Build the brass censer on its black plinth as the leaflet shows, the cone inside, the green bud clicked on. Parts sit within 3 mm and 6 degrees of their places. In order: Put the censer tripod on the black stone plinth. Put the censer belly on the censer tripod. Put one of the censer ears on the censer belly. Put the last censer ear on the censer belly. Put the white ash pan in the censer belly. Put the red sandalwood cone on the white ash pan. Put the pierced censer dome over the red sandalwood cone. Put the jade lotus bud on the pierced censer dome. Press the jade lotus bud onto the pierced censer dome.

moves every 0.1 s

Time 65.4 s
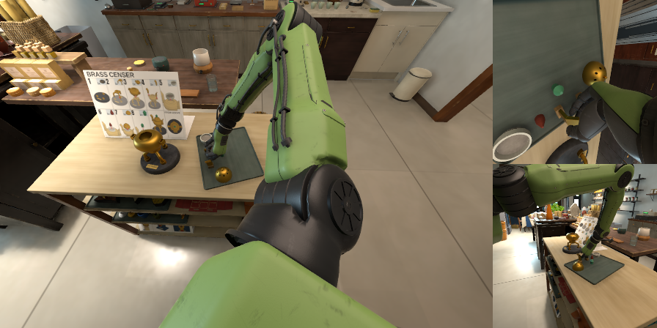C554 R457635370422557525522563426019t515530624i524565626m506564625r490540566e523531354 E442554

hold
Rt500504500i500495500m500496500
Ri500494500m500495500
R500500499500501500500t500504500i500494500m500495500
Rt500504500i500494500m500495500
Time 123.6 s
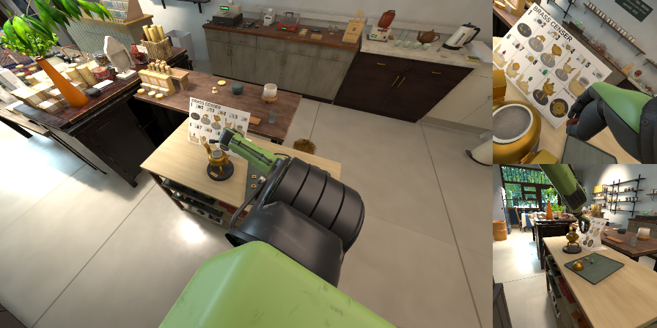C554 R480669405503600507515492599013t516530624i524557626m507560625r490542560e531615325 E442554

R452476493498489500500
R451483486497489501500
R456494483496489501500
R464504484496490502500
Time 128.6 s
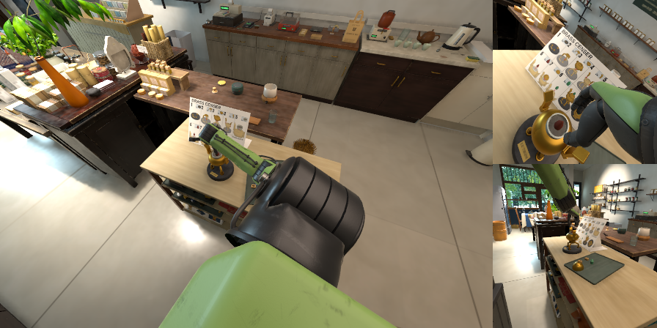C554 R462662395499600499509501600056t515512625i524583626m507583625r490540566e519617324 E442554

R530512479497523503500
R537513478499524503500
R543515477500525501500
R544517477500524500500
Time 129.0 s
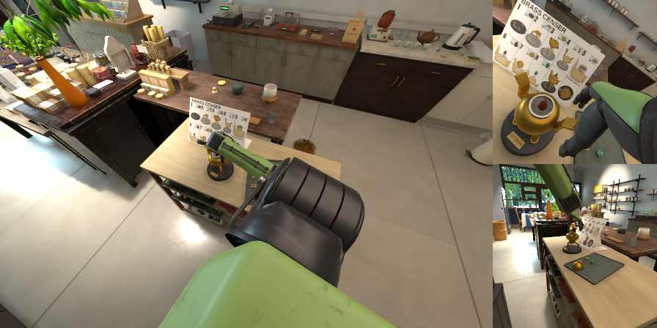C554 R476667386495600498542504591083t515498624i524596626m507596625r490540566e529619320 E442554

R543519474500524500500
R541519471500524499500
R539519468500523498500
R538519466500523498500
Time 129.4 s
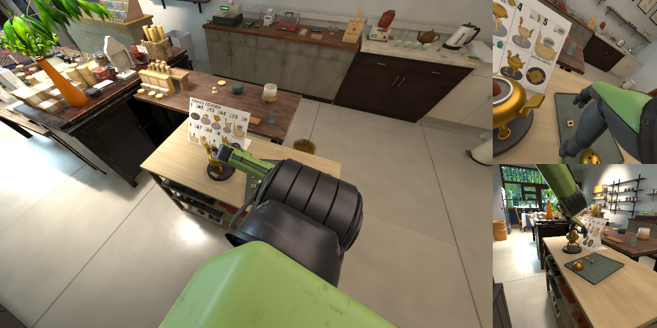C554 R491674376495600500566503575083t515498624i524596626m507596625r490540566e540620314 E442554

R537520465500523497500
R536519465501523497500
R535519464501523496500
R534518464502522496500
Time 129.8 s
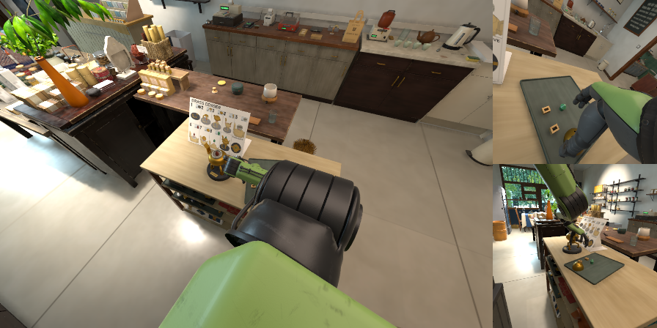C554 R507682362499600502587500549083t515498624i524596626m507596625r490540566e547622307 E442554

R530519467502520496500
R525521472501518497500
R515521484500511498500
R506520494499505500500
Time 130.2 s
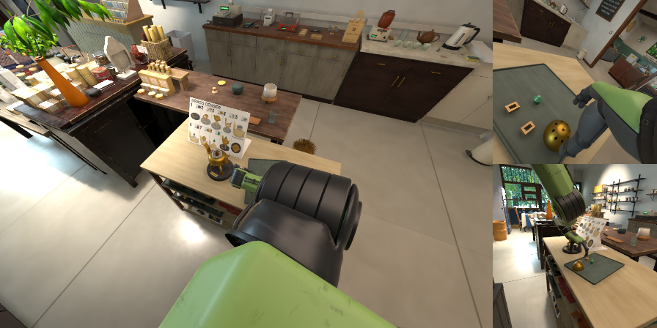C554 R519691349505600504597495523083t515498624i524596626m507596625r490540566e549624300 E442554

R501512500
hold
R499500500500500500500
hold
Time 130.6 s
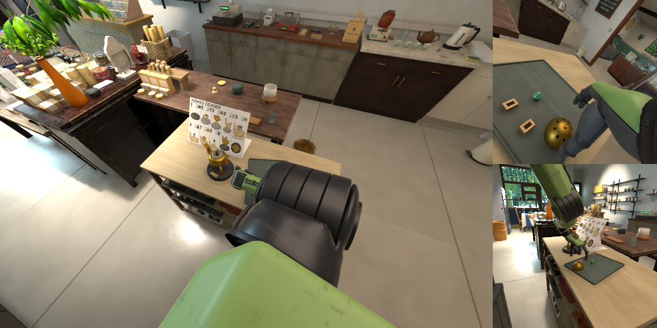C554 R519694349504600503597495522083t515498624i524596626m507596625r490540566e548624300 E442554

R500501500
R500506500500501500500
R500513500499502501500
R500520500499502502500
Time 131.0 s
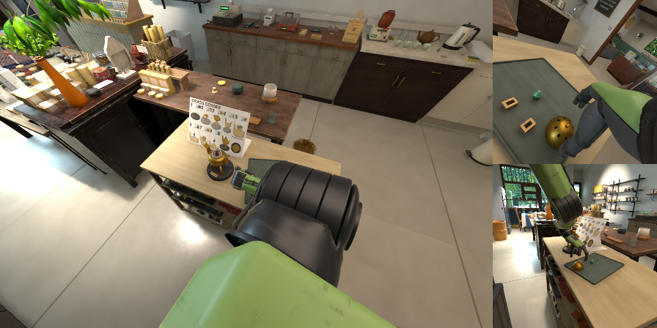C554 R519697349503600503598496521083t515498624i524596626m507596625r490540566e547625300 E442554

R500525501499503502500
R500526501499503502500
R500524500498503502500
R500519500
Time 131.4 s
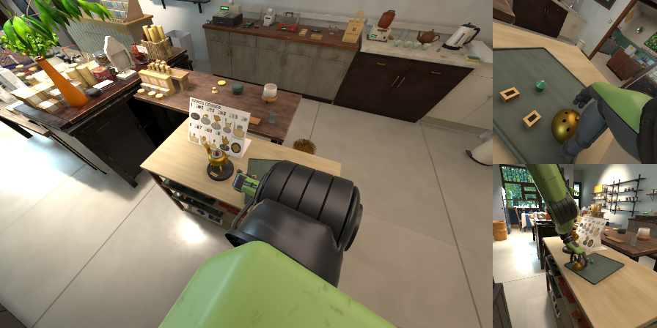C554 R519707349501600501599499517083t515498624i524596626m507596625r490540566e542627299 E442554

R500513500499502501500
R500507500
hold
R500500499
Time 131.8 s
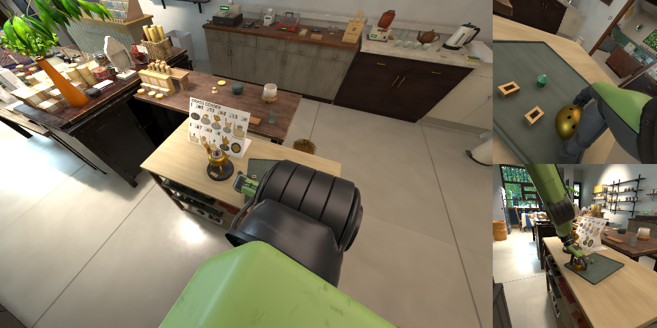C554 R519711349500600500599500515083t515498624i524596626m507596625r490540566e539628299 E442554

hold
Rt500504500i500497500m499496500
Rt500505500i500496500m499495500
Rm500495500
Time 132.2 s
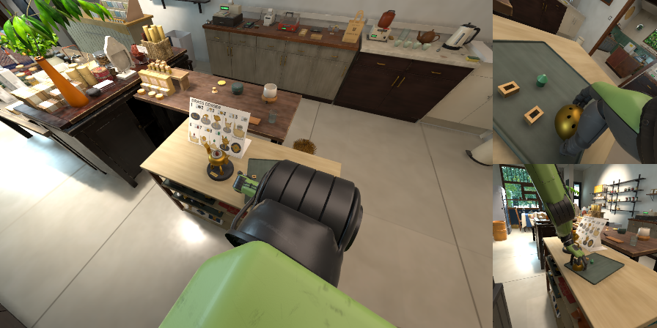C554 R519711349500600500599500515077t515501624i524594626m506592625r490540566e539628299 E442554

Rt500504500i500496500m500495500
Rt500504500i500496500m500495500
Rt500504500i500496500m500495500
Rt500504500i500496500m500501500
Rt500499500i500496500
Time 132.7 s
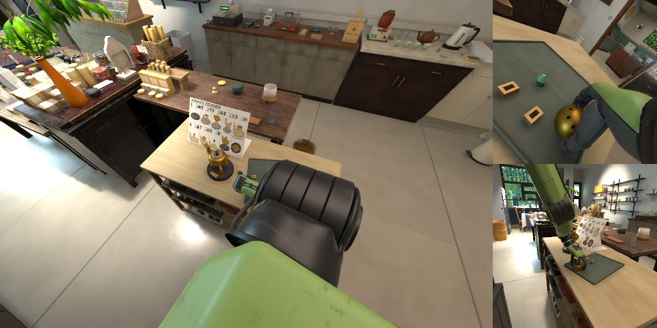C554 R519711349500600500599500515068t515505624i524588626m506588625r490540566e539628299 E442554

Rt500499500i500496500
Rt500505500i500499500m500497500r500500499
Rt501512500i499498500m500493500r500500497
Rt501517499i499495500m500491499
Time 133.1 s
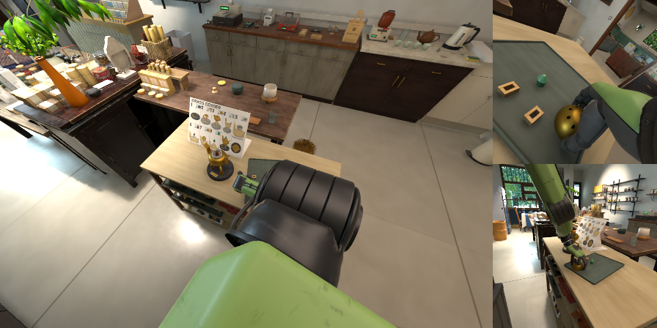C554 R519711349500600500599500515066t515507624i524587626m506587625r490540564e539628299 E442554

Rm500493499r500500497
Rt501515499i500492500m500492499r500500497
Rr500500497
Rt500515499r500500497
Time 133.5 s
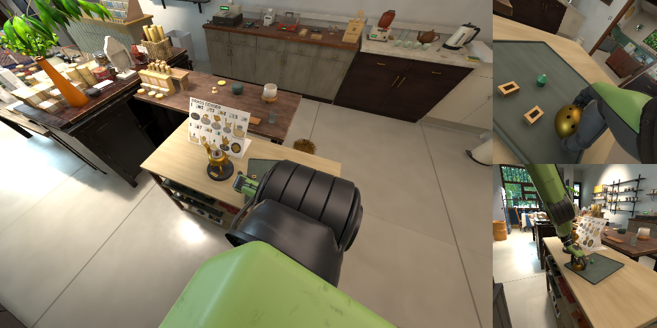C554 R519711349500600500599500515065t515507624i524587626m506587625r490540561e539628299 E442554

Rr500500497
R500498500
R500489500501497500500r500501498
R499477502501495499500
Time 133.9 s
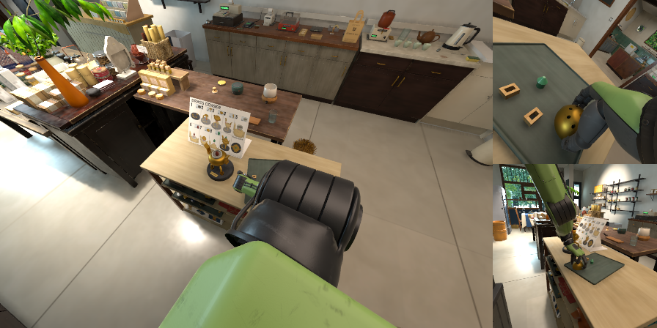C554 R519708349500600500598500518065t515507624i524587626m506587625r490541558e541627299 E442554

R495467509501490499500
R491462519500486499500m500491499r500501499
R486464531500483499500
R482468540499482499500
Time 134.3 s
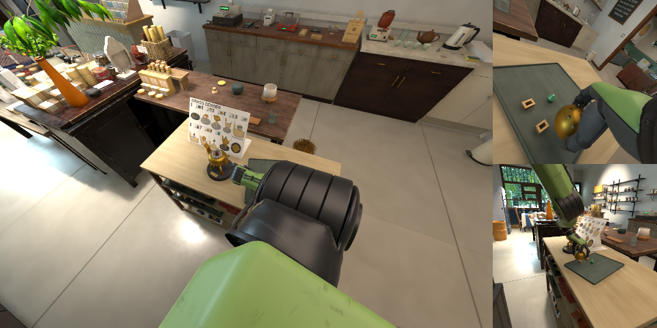C554 R515694359502600501593498537065t515507624i524587626m506587625r490542557e546624303 E442554

R479470543499482499500r500501499
R479470542499481499500
R479469541500481499500
R480468540500481498500
